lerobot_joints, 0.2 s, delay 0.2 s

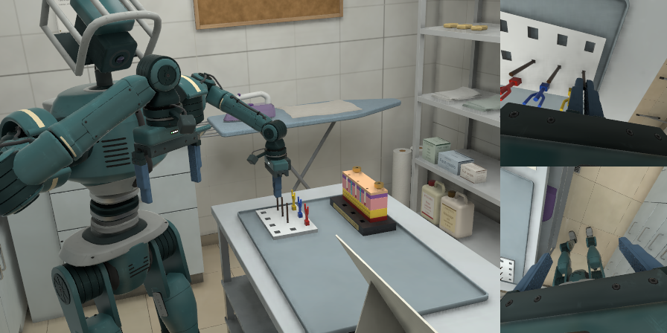R joints 97 34 -65 106 -76 115 -103, 396 -128 1229, 0 0 -100, 0 -100 0, 110. L joints 89 132 -117 124 74 -67 -130, 125 513 928, 0 0 -100, -82 57 0, 4. Torso joints 489. Base. Camera 1110 -698 1573, -63 70 -33, 75 65 -6
{"right_j1.pos": 96.7, "right_j2.pos": 33.6, "right_j3.pos": -65.3, "right_j4.pos": 105.8, "right_j5.pos": -75.7, "right_j6.pos": 115.4, "right_j7.pos": -103.3, "right_grip.pos": 100, "left_j1.pos": 89.0, "left_j2.pos": 132.4, "left_j3.pos": -117.0, "left_j4.pos": 124.1, "left_j5.pos": 74.4, "left_j6.pos": -66.9, "left_j7.pos": -130.0, "left_grip.pos": 4, "t1.pos": 489.4, "forward.pos": 0.0, "left.pos": 0.0, "turn_left.pos": 0.0}

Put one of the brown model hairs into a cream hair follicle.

{"right_j1.pos": 96.4, "right_j2.pos": 33.7, "right_j3.pos": -65.4, "right_j4.pos": 106.0, "right_j5.pos": -75.9, "right_j6.pos": 115.2, "right_j7.pos": -103.3, "right_grip.pos": 100, "left_j1.pos": 88.2, "left_j2.pos": 134.4, "left_j3.pos": -109.0, "left_j4.pos": 126.2, "left_j5.pos": 79.0, "left_j6.pos": -72.8, "left_j7.pos": -129.0, "left_grip.pos": 0, "t1.pos": 491.9, "forward.pos": 0.0, "left.pos": 0.0, "turn_left.pos": 0.0}
